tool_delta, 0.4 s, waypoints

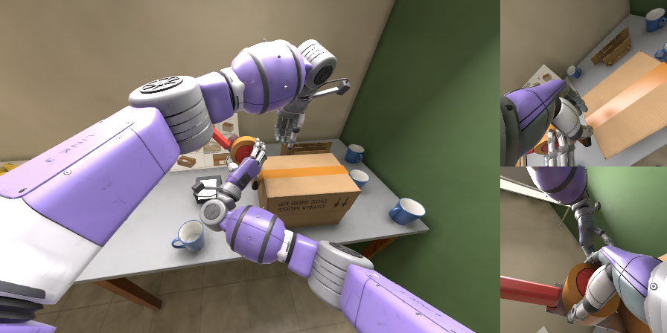R -22 319 443, -10 2 100, 87 -48 9, 96, tips 14 -7 124, 22 104 123, 4 106 125, -13 107 121. L 119 286 442, -8 95 -29, 8 -28 -96, 30, tips 15 -25 124, 21 -69 125, 4 -69 125, -12 -70 122. Base. Head 7 41. Camera 1436, 0 66 75, 100 0 0

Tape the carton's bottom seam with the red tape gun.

R495476500500499483487t498517501i497482504m502484501r503487503 L510472595500500500499t500500500i500500500m499501500r499500500 B500500500 E502501
